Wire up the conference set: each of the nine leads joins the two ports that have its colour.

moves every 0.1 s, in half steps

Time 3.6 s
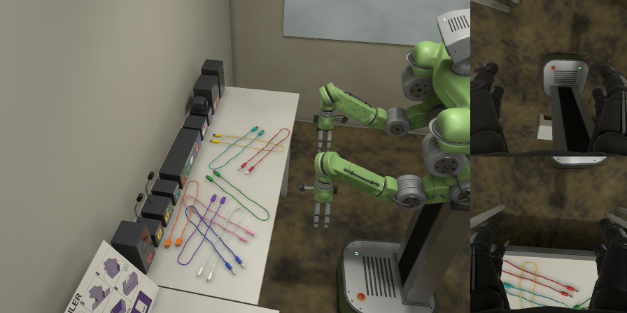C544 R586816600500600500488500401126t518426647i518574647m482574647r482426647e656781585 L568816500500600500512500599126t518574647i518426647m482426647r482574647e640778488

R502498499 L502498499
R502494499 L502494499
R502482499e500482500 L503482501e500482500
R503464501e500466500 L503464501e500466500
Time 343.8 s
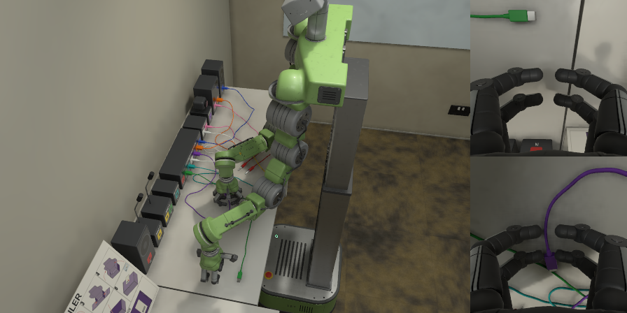C544 R479847539500600500401500488014t519485631i518515631m482515631r482485630e535789591 L468831444500600500477500403013t519515630i518485631m482485630r482515631e519786499

R505504504501492502500
R506510506501484502500
R504514507500486500500
R503514505
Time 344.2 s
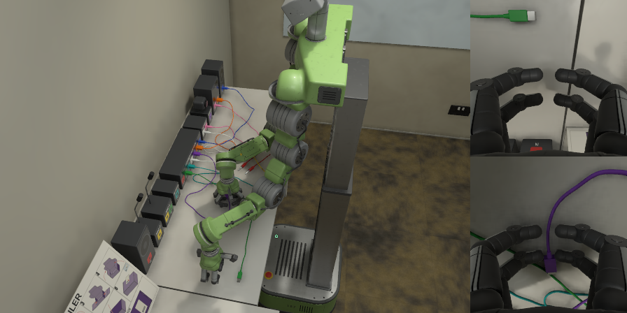C544 R479850540500600500402500480014t519485631i518515631m482515631r482485630e536789592 L468831444500600500477500403013t519515630i518485631m482485630r482515631e519786499

R502508503
R503502501
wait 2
Rt500502500i500497500m500497500r500503500
Rt500504500i500495500m500495500r500505500
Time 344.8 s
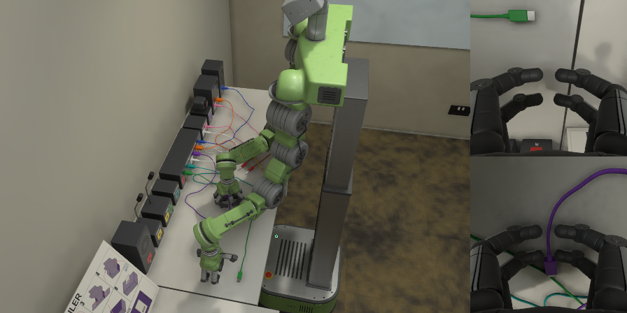C544 R479851540500600500402500480012t519486631i518514631m482514631r482486630e536790592 L468831444500600500477500403013t519515630i518485631m482485630r482515631e519786499

Rt500504500i500495500m500495500
Rt500504500i500495500m500495500r500505500
Rt500504500i500495500m500495500r500505500
Ri500495500m500495500r500505500
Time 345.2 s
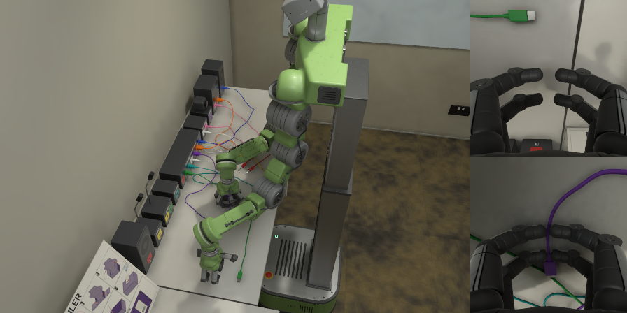C544 R479851540500600500402500480001t519491631i518508631m482509631r482491631e536790592 L468831444500600500477500403013t519515630i518485631m482485630r482515631e519786499

Rt500504500i500495500m500500499r500499500
Rt500504500i500494500r500499499
Rt500505499i500494499
Rt500501499i500498499m500499500r500501500
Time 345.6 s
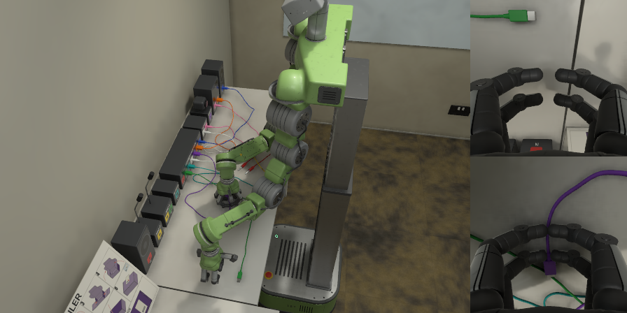C544 R479850540500600500402500480000t519492632i518507632m482510630r482490631e536790592 L468831444500600500477500403013t519515630i518485631m482485630r482515631e519786499

Rt500507494i500489492m500490495r500511494
Rt500513489i500480484m500481487r500520487
Rt500512491i500482487m500484490r500516489
Rt500509494i500485490m500487492r500513492
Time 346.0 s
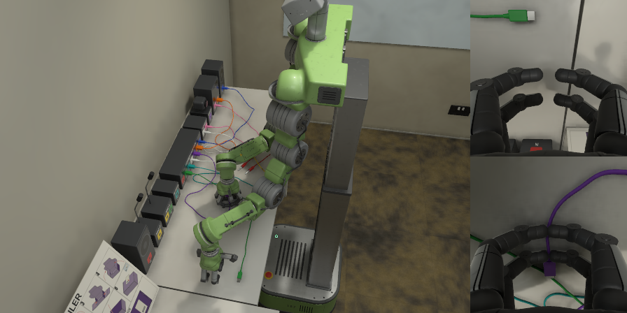C544 R479851540500600500402500480000t519493631i518506631m482508630r482492630e536790592 L468831444500600500477500403013t519515630i518485631m482485630r482515631e519786499

Rt500507495i500488492m500490494r500510494
Rt500505497i500492495m500494497r500506497
Rt500504498i500493496m500495498r500505498
Rt500505497
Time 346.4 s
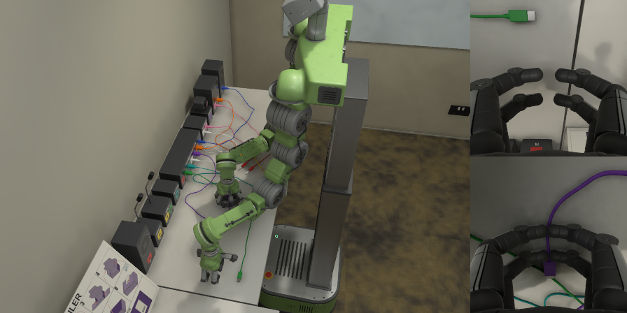C544 R479851540500600500402500480000t519492631i518507632m482508630r482492630e536790592 L468831444500600500477500403013t519515630i518485631m482485630r482515631e519786499

R502498499
R505490488t500504497
R506480478
R505470481t500505497m500494497r500506497
